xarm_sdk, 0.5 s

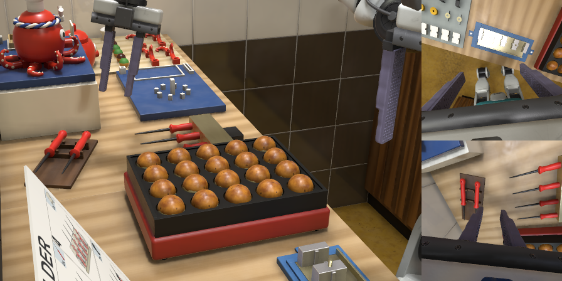R 366 -673 144, 28 3 -96, -66 73 -17, 40. L 372 -3 256, 0 0 -100, 0 -100 0, 128. Base. Camera 998 277 571, -62 -66 -43, -73 68 1
right.set_servo_cartesian([366.3, -673.4, 144.1, -169.9, 13.2, -135.9])
right.set_gripper_position(263)
left.set_servo_cartesian([372.3, -3.3, 256.1, -180.0, 0.0, 0.0])
left.set_gripper_position(850)
base.move(0.0, 0.0, 0.0)

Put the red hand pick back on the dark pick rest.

finish()
